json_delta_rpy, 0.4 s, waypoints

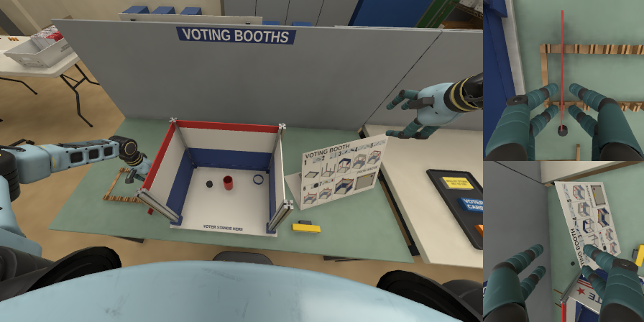R 488 -396 479, 52 -7 -85, -85 0 -52, 56, tips 19 -37 131, 19 36 131, -19 36 131, -19 -36 131. L 444 444 118, -3 0 -100, 1 100 0, 15, tips 19 16 131, 19 -15 131, -19 -15 131, -19 15 131. Base. Camera 124 5 778, 55 4 -83, 7 -100 0

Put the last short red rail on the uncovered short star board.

{"right": {"position": {"x": -0.3, "y": -0.1, "z": 0.1}, "rotation": {"roll": 0.1, "pitch": 0.1, "yaw": 0.0}, "thumb": {"thumb_x": 0.0, "thumb_y": -0.5, "thumb_z": 0.0}, "index": {"index_x": 0.0, "index_y": 0.4, "index_z": 0.0}, "middle": {"middle_x": 0.0, "middle_y": 0.4, "middle_z": 0.0}, "ring": {"ring_x": 0.0, "ring_y": -0.8, "ring_z": 0.0}}, "left": {"position": {"x": 3.7, "y": -3.2, "z": -79.2}, "rotation": {"roll": -1.0, "pitch": -1.6, "yaw": -0.4}, "thumb": {"thumb_x": 0.0, "thumb_y": 0.5, "thumb_z": 0.0}, "index": {"index_x": 0.0, "index_y": 0.1, "index_z": 0.0}, "middle": {"middle_x": 0.0, "middle_y": -0.7, "middle_z": 0.2}, "ring": {"ring_x": 0.0, "ring_y": 1.0, "ring_z": 0.0}}, "base": {"forward": 0.0, "left": -0.1, "turn_left": 0.0}}
